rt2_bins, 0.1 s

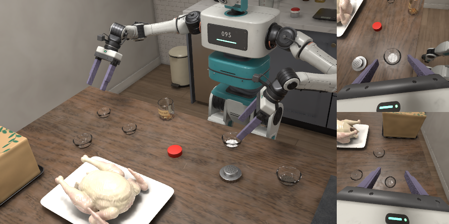R 604 -387 173, 67 -3 -74, -5 -100 -1, 88. L 440 249 89, 27 -52 -81, -89 -46 0, 107. Base. Camera 1397 788 892, -61 -58 -55, -64 76 -10

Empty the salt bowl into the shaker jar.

0 128 128 128 128 128 128 80 129 126 125 128 128 128 42 128 128 128
